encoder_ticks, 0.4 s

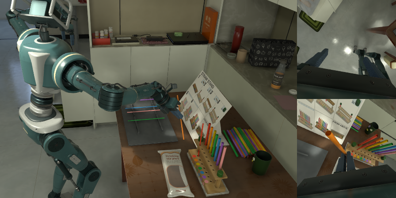R joints 45 100 -61 116 48 -52 30, 423 -547 989, 55 -37 -75, 0 -90 45, 5. L joints 1 103 9 110 106 -95 21, 353 441 1096, 0 0 -100, 0 -100 0, 110. Torso joints 424. Base. Camera -463 -1267 1766, 58 62 -52, 75 -66 4
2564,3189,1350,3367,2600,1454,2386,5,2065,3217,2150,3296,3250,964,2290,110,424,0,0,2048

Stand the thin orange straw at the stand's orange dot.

2625,3231,1293,3149,2863,1601,2425,0,2061,3220,2152,3295,3251,965,2290,110,424,0,0,2048
